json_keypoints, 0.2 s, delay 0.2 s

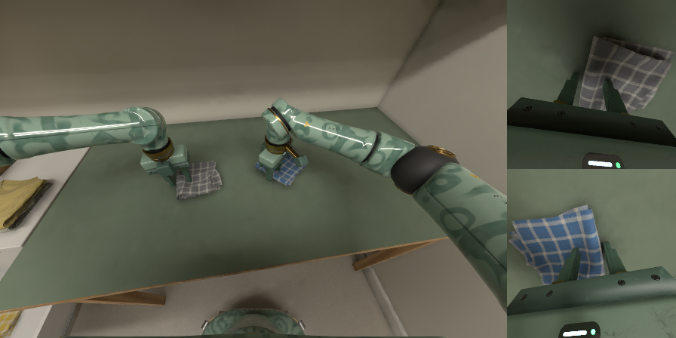R 545 -67 815, 4 -2 -100, -80 60 -4, 41. L 513 233 816, 0 -6 -100, 25 -97 6, 42. Base. Head 0 50. Camera 194 0 1252, 64 0 -77, 0 -100 0
{"right": {"points": [540.1, -64.4, 934.5, 568.9, -85.0, 815.8, 520.3, -48.4, 813.3]}, "left": {"points": [512.5, 240.3, 935.8, 520.8, 203.0, 817.8, 505.4, 263.5, 814.2]}, "base": [0.0, 0.0, 0.000], "head": [0.000, 0.874]}

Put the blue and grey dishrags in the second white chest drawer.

{"right": {"points": [542.8, -66.1, 931.5, 567.8, -84.0, 812.7, 527.0, -53.1, 810.6]}, "left": {"points": [513.4, 237.1, 931.7, 520.3, 205.2, 813.3, 507.6, 255.1, 810.4]}, "base": [0.0, -0.2, 0.000]}
